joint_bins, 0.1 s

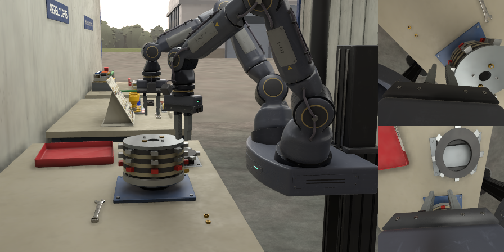R joints 9 26 4 90 -24 64 -84, 489 -297 1039, 0 0 -100, -100 0 0, 33. L joints -13 29 15 107 -30 58 -86, 405 78 1023, 0 1 -100, 74 -67 -1, 21. Torso joints 571. Base. Camera 520 1378 1289, -10 -98 -18, -99 10 0

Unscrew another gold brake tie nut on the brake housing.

128 128 128 128 128 128 128 77 119 139 128 115 127 133 109 50 127 128 128 128
